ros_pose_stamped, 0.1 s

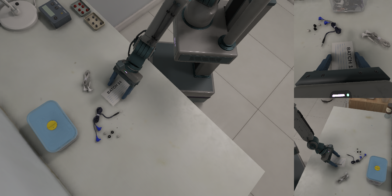R 442 420 16, 45 49 -75, 73 -68 0, 75. Camera 385 725 799, -9 -33 -94, -100 -1 9
pose: {position: {x: 0.4418, y: 0.4199, z: 0.0159}, orientation: {x: -0.856, y: -0.374, z: -0.326, w: 0.143}}
gripper: {position: 0.0753}

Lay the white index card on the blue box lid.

pose: {position: {x: 0.4420, y: 0.4205, z: 0.0155}, orientation: {x: -0.856, y: -0.375, z: -0.326, w: 0.142}}
gripper: {position: 0.0734}
